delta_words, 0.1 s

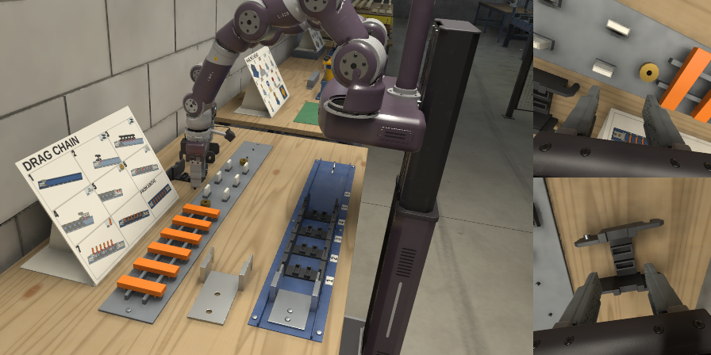R -191 575 1480, 0 100 1, -99 0 10, 56. L -157 575 1149, 0 100 1, -4 1 -100, 56. Base. Camera 656, 3 44 90, 100 -7 0

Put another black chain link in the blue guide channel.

R left 1 down 2 away 2 tipaway 0 L left 1 down 1 away 2 tipaway 0 B500500500
